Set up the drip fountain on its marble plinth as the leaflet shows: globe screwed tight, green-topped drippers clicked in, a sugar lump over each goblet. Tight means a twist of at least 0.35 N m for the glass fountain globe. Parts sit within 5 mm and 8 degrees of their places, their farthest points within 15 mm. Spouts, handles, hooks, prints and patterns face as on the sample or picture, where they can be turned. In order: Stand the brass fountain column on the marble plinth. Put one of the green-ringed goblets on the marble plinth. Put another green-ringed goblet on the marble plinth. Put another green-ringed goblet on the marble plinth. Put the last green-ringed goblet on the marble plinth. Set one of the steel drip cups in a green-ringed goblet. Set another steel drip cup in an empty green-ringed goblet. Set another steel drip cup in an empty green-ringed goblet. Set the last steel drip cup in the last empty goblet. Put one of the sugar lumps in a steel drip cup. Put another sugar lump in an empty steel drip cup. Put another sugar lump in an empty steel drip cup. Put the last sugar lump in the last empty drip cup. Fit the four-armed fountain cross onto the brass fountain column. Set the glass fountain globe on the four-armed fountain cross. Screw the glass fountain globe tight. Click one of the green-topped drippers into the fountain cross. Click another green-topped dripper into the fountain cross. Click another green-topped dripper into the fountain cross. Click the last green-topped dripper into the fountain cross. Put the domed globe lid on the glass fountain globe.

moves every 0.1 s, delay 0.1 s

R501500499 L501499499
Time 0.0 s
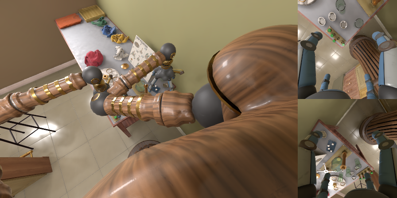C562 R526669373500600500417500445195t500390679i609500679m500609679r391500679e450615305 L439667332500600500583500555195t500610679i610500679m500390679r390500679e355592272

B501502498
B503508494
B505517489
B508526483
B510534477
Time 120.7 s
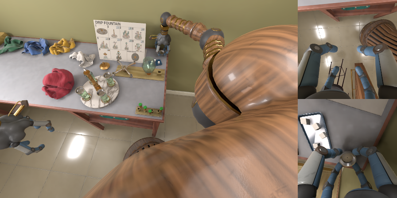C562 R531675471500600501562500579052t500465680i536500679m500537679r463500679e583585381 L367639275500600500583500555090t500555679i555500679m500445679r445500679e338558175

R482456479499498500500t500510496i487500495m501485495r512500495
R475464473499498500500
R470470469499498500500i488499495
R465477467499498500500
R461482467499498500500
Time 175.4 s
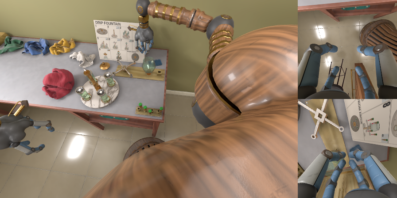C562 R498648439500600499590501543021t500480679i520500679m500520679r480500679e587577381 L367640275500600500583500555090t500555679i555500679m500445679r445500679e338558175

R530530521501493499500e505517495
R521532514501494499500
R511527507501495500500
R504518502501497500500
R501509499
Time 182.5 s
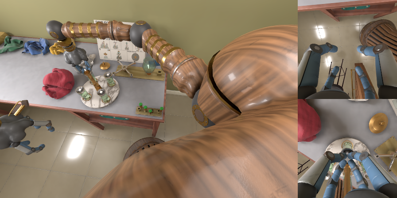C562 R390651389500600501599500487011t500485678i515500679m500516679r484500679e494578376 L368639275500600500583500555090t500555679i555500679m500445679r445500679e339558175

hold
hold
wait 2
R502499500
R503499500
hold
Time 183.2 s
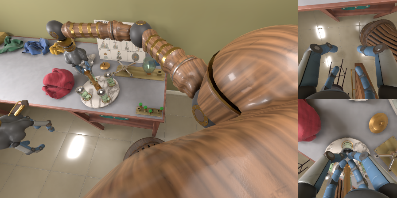C562 R390651390500600501599500487011t500485678i515500679m500516679r484500679e494578376 L368640275500600500583500555090t500555679i555500679m500445679r445500679e339558175

hold
hold
R501503500
R501506500
R501507500
R501506500
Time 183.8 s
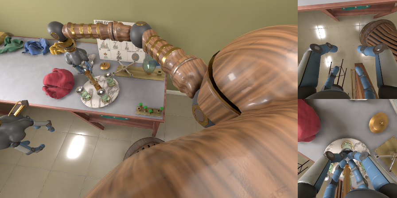C562 R390653390500600500599500487011t500485678i515500679m500516679r484500679e494579376 L368640275500600500583500555090t500555679i555500679m500445679r445500679e339558175

R502505500
R502504500
R502502499
hold
hold
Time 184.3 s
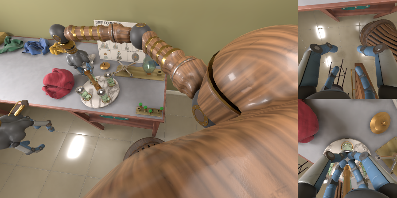C562 R390656390500600501599500487011t500485678i515500679m500515679r485500678e494580376 L368640275500600500583500555090t500555679i555500679m500445679r445500679e339558175

R501500500
Rt500504498i494500497m500494497r506500497
Rt500501499i498500499m500498499r502500499
Rt500499500i501500500m500501500r499500500
Rt500498500i502500500r498500500
Rt500498500i502500500m500502500r498500500
R502497500t500497500i503500500m500503500r497500500
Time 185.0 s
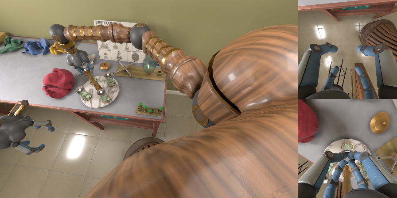C562 R390655390500600501599500487012t500484678i516500679m500516678r484500678e494580376 L368640275500600500583500555090t500555679i555500679m500445679r445500679e339558175

R502494500t500496500i504500500m500505500r496500500
R501494500i504500500r496500500
Rt500498500i503500500
Rr499500501
R502499499
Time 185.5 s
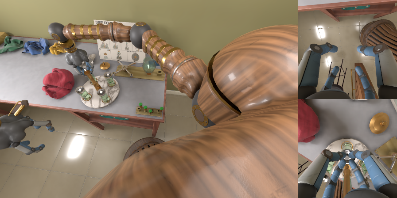C562 R390654390500600501599500487022t500480678i520500679m500521678r479500679e494579376 L368640275500600500583500555090t500555679i555500679m500445679r445500679e339558175

hold
R502495500
R502490500
R502489499
R501491499
R501494500m500500501
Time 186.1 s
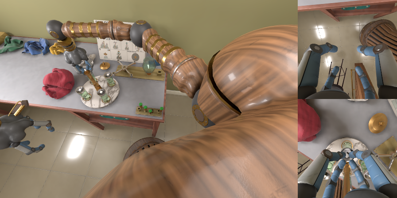C562 R390650390500600501599500487022t500480678i521500679m500521678r480500679e494578377 L368640275500600500583500555090t500555679i555500679m500445679r445500679e339558175

hold
hold
R503489500499501500500t500496501i503500501m500503500r497500500
R505478501t500491501i509500501m500508500r491500500
R512470505500502501500t500486500i514500500m500514500r486500500
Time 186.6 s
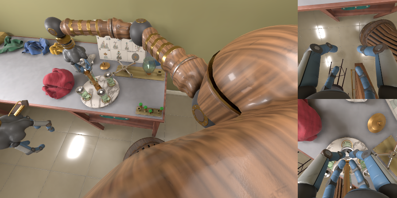C562 R391645390500600500599500487028t500476679i523500679m500523679r477500679e495575377 L368640275500600500583500555090t500555679i555500679m500445679r445500679e339558175

R521469509500503500500t500483500i518500500m500517500r482500500
R533477516500503500500t500485500i516500500m500516500r483500500e524495512
R540487520500504500500m500511500
R544498523499504500500r494500500
R545504523499504500500
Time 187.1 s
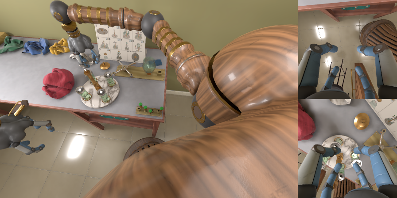C562 R408635399499600500598501480066t500457679i542500679m500543679r457500679e512572385 L368639275500600500583500555090t500555679i555500679m500445679r445500679e339558175

R545509522499504499500
R544511522500504499500
R542514521500504500500
R542517521500504500500e533515503
R541521521499504500500
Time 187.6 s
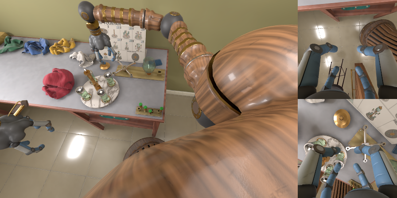C562 R431643411499600500596501473067t500457679i543500679m500543679r456500679e534577389 L368639275500600500583500555090t500555679i555500679m500445679r445500679e339558175

R539524519499504500500
R535529517500504499500
R530533515500504499500
R522536510500503500500
R514534506501502500500
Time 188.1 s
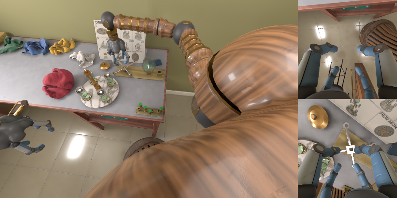C562 R448660420500600499594500466067t500457679i543500679m500543679r456500679e547586387 L368639275500600500583500555090t500555679i555500679m500445679r445500679e339558175

R507526503501502500500
R503517501
R502508499
R501502499
hold
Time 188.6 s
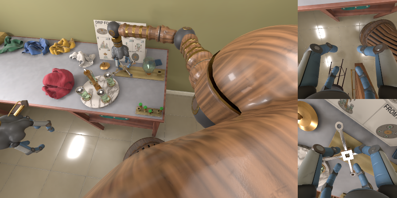C562 R449669421500600500593500464067t500457679i543500679m500543679r456500679e548590386 L368639275500600500583500555090t500555679i555500679m500445679r445500679e339558175

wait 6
R501499499
hold
hold
R502506498
R502512498
R502515499
R501514499
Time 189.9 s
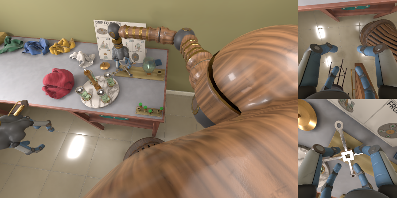C562 R449672421500600500593500464067t500457679i543500679m500543679r456500679e548593386 L368639275500600500583500555090t500555679i555500679m500445679r445500679e339558175

R501512499
R502509499
R502505500500501500500
R501501500
R501499499500500500500
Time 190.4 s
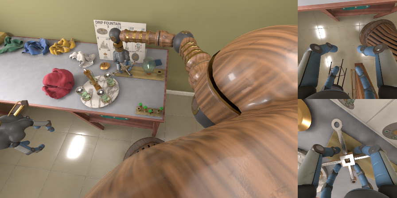C562 R450677421500600500593500463067t500457679i543500679m500543679r456500679e548595385 L368639275500600500583500555090t500555679i555500679m500445679r445500679e339558175

hold
Rt500503500i497500500m500497500r503500500
R501499500t500506500i494500500m500495500r505500500
Rm500495500
Rt500506500i494500500m500495500r505500500
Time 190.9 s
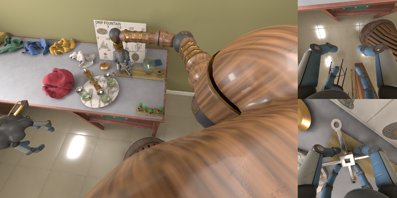C562 R450677421500600500593500464060t500460679i540500679m500540679r459500679e548595385 L368639275500600500583500555090t500555679i555500679m500445679r445500679e339558175

Rt500506500i494500500m500495500r505500500
Rt500506500i494500500m500495500r505500500
Rt500506500i494500500m500494500r505500500
Rt500506500i499500500m500494500r505500500
Rt500501499m500499499r505500500
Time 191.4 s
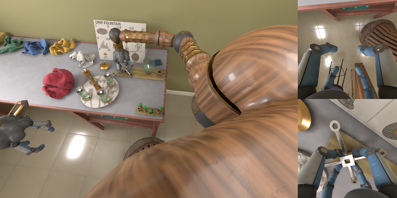C562 R450677421500600500593500464047t500468680i533500680m500534680r466500679e548594385 L368639275500600500583500555090t500555679i555500679m500445679r445500679e339558175

Rm500500499r506500500
Rt500507497i489500496m500490496r507500497
Rt500513495i481500492m500483493r514500493
R501498499t500517493i475500489m500477490r519500490
R501491499i477500489r520499490e497500500
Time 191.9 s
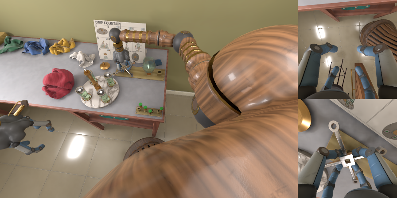C562 R450677421500600500593500464043t500470679i531500679m500532679r469501679e548594385 L368639275500600500583500555090t500555679i555500679m500445679r445500679e339558175

R501482500
R498472500
R493464499
R481461496
R470461494
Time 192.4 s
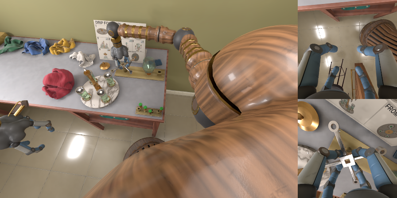C562 R447664420500600500593500464042t500470679i531500679m500532678r469501679e545588387 L368640275500600500583500555090t500555679i555500679m500445679r445500679e338558175

R464462491
R463464487
R464465484
R466466480
R468466476m501479490r519498490e467487496
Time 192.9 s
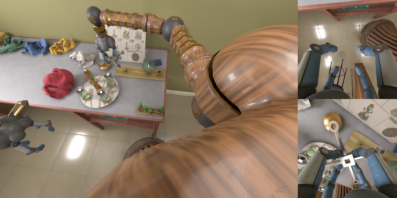C562 R427645414500600500593500464042t500470679i531500679m500532678r469501679e527576388 L368640275500600500583500555090t500555679i555500679m500445679r445500679e339558175

R471466473
R474467469
R476468466
R480470462
R484471459
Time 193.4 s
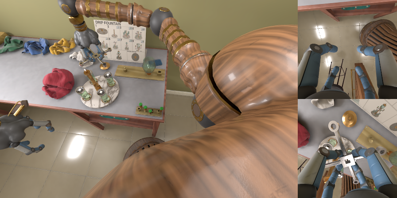C562 R411627397500600500593500464042t500470679i531500679m500531678r469500678e514568385 L368639275500600500583500555090t500555679i555500679m500445679r445500679e339558175

R488474457
R492478455i478499489m501479490r519497491
R497486457e489486497
R500496462e494487498
R502505475e496498499
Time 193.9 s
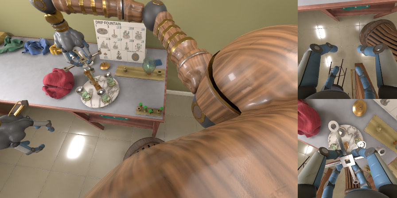C562 R405617374500600501593500464042t500470679i531500679m500531678r469500678e509561384 L368640275500600500583500555090t500555679i555500679m500445679r445500679e339558175

R503510488e497505500
R503508497
R502501500
hold
hold
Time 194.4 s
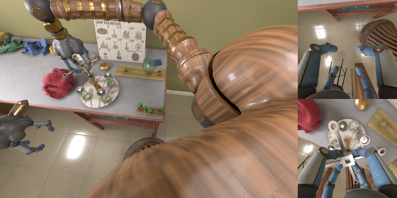C562 R406620369500600500593500464042t500470679i531500679m500531678r469500678e509562384 L368639275500600500583500555090t500555679i555500679m500445679r445500679e339558175

hold
hold
Rm502479490r518496491
hold
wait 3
R502501499501503500500
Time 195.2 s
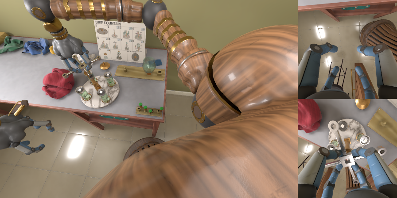C562 R406620369500600500593500464042t500470679i531499679m500531678r469500678e509562384 L368639275500600500583500555090t500555679i555500679m500445679r445500679e339558175

R502503499502505500500
R501503500501504500500
R501503500501503500500
R502504499
R502505499
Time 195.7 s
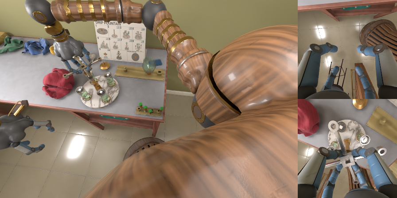C562 R406622369500600502591501458042t500470679i531499679m500531678r469500678e508562384 L368639275500600500583500555090t500555679i555500679m500445679r445500679e339558175

R502504500
R502504500
R501504499
R501504499
R502504500
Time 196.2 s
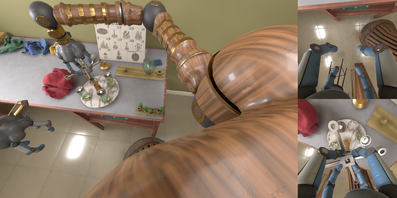C562 R405626369500600502591501458042t500470679i531499679m500531678r469500678e508564384 L368639275500600500583500555090t500555679i555500679m500445679r445500679e339558175

R502504500
R502504499
R502505499m502480491r518495491
R502505500
R502504500
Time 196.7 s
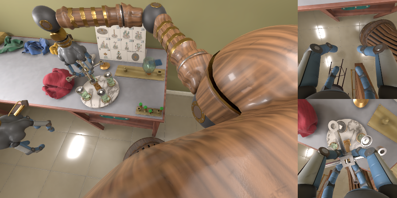C562 R406629369500600502591501458042t500470679i531499679m500531678r469500678e509566384 L368639275500600500583500555090t500555679i555500679m500445679r445500679e339558175

R501504499
R501503499
hold
hold
R502499500
hold
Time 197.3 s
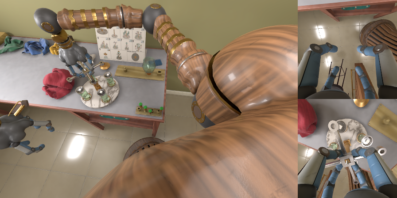C562 R405630369500600502591501458042t500470679i531499679m500531678r469500678e509566384 L368639275500600500583500555090t500555679i555500679m500445679r445500679e339558176

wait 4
Rt500508497i488500495m501490496r509497496
Rt500499500i499500500m500499500r501500500
Ri501500500m500501500r499500500
Rt500499500i501500500m500502500r499500500
Rt500498499i502500499r498500499
Rt500497500i502500500m500503500r497500500
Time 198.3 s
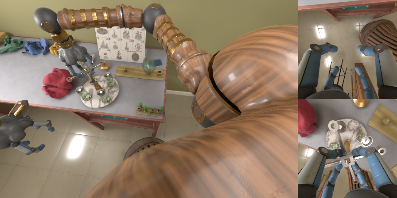C562 R406630369500600502591501458046t500467679i533499680m500533679r467500678e509566384 L368639275500600500583500555090t500555679i555500679m500445679r445500679e339558175

Rt500490499i509500499m500509500r490500500
Rt500487500i510500500m500514500r485500501
Rt500491499m500509500r490500500
Rt500497500m500504500r496500500
R502497500t500499500i504501500m500502500r499500500
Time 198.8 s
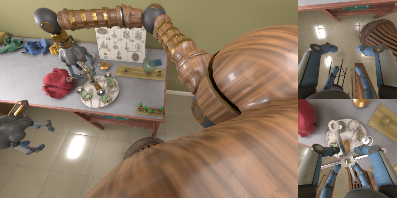C562 R406630369500600502591501458070t500455678i543499679m500544679r455500679e509566384 L368639275500600500583500555090t500555679i555500679m500445679r445500679e339558175

R502488500t500493500i508501499m500507500r494500500
R502479500t500487500i513500499m500513500r488500500
R507473502500497500500t500484500i516500500m500516500r484500500
R515472506500493500500
R529477513500489500500
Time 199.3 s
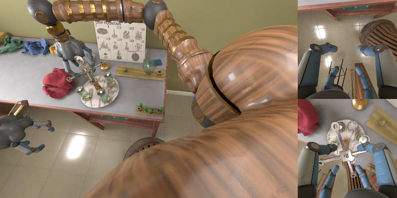C562 R409619370500600502593501462100t500440679i559500679m500559679r441500679e512560385 L368640275500600500583500555090t500555679i555500679m500445679r445500679e339558175

R543485519499485499500
R549491522499483499500
R550496522499482500500i501500500e545506509
R549500522499482500500
R547502521500482499500
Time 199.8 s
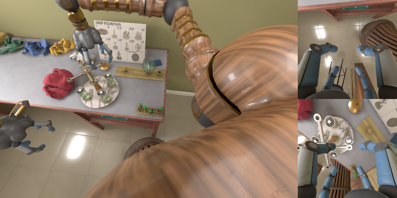C562 R433617382499600501600501494104t500438679i562500679m500562679r438500679e536562390 L368641275500600500583500555090t500555679i555500679m500445679r445500679e339559175

R546503520500481499500
R545502520500481499500e541494499
R545504520500482499500e543486497
R544504520499482499500
R544504520499482499500
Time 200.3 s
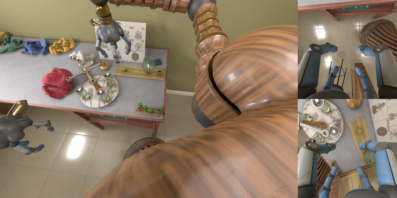C562 R457615393500600501595500530104t500438679i562500679m500562679r438500679e561556389 L368638275500600500583500555090t500555679i555500679m500445679r445500679e339557175

R544507520500482500500
R544509520500482500500
R544510520500482499500
R545513520500482499500
R545515520500482500500
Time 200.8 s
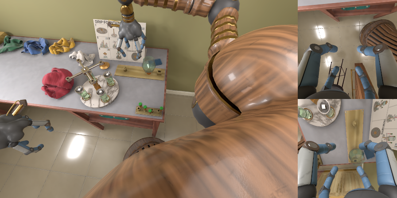C562 R481621404500600501579499561104t500438679i562500679m500562679r438500679e584560383 L367638275500600500583500555090t500555679i555500679m500445679r445500679e338557175

R544520519500482500500
R541525518500482499500
R533531515500484499500
R524534510500487500500
R513528505500491500500e506518495
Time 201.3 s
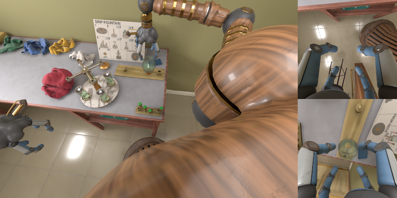C562 R501637413500600500556500583104t500438679i562500679m500562679r438500679e599569376 L367638275500600500583500555090t500555679i555500679m500445679r445500679e338557175

R505519501500494500500e500514498
R501509499
hold
hold
R501499499
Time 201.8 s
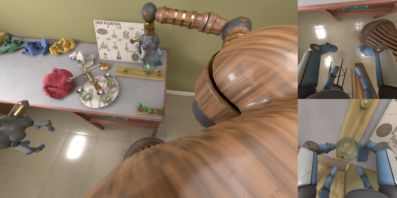C562 R502643414500600500552500586104t500438679i562500679m500562679r438500679e599574375 L367640275500600500583500555090t500555679i555500679m500445679r445500679e338558175

hold
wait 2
R499507500501499500500
R499515500
R500519499
R500519499
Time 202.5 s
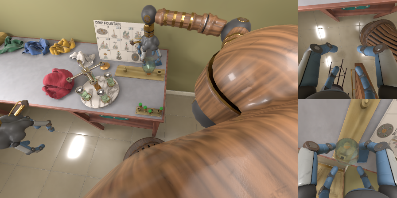C562 R502648414500600500551500586104t500438679i562500679m500562679r438500679e599577375 L367640275500600500583500555090t500555679i555500679m500445679r445500679e338558175

R501515499
R501510499500500500500
R501505499
R500501499
hold
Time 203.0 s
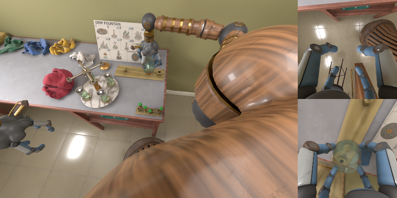C562 R501655414500600500551500586104t500438679i562500679m500562679r438500679e599579375 L367640275500600500583500555090t500555679i555500679m500445679r445500679e338558175

hold
Rt500503500i497500500m500497500r503500500
Rt500505500i495500500m500495500r505500500
Ri495500500
Rt500505500i495500500m500495500r505500500
Rt500505500i495500500m500495500r505500500
Rt500505500i495500500m500495500r505500500
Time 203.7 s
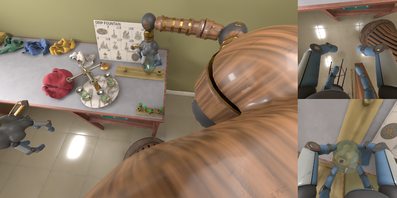C562 R501655414500600500551500586093t500444679i557500679m500556679r444500679e599579375 L367640275500600500583500555090t500555679i555500679m500445679r445500679e338558175

Rt500500501i495500500m500495500r505500500
Rt500499500i495500500m500495500r500499500
Rt500501500i499500500m500499500r501500500
R501498499t500509498i491500498m500492498r510500498
R501492499t500515496i482500494m500483495r520501494
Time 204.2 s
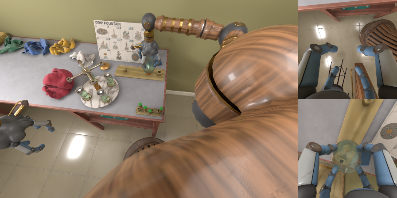C562 R502654414500600500551500586087t500446679i553500679m500552679r446500679e599579375 L367640275500600500583500555090t500555679i555500679m500445679r445500679e338558175

R500484499t500519494i475500491m500476492r526500491
R500474499500499500500
R499466498500497500500r524499492e496487504
R494459495500493500500t500516495e493481506
R487456492500488500500e487476509
